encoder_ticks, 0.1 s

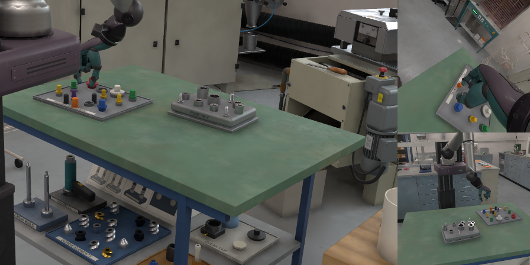R joints -15 57 -12 99 -108 -52 33, 473 160 102, -1 2 -100, -7 100 3, 13, tips 15 27 124, 15 66 125, 6 44 75, -10 41 66, -22 39 60. Torso joints 876. Base. Camera -863 -917 621, 82 44 -36, 49 -87 7
1882,2699,1916,3172,819,1462,2428,13,15,27,124,15,66,125,6,44,75,-10,41,66,-22,39,60,876,0,0,2048

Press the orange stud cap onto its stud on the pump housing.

1837,2765,1927,3060,772,1434,2462,13,15,27,124,15,66,126,6,44,75,-10,41,66,-21,39,59,876,0,0,2048
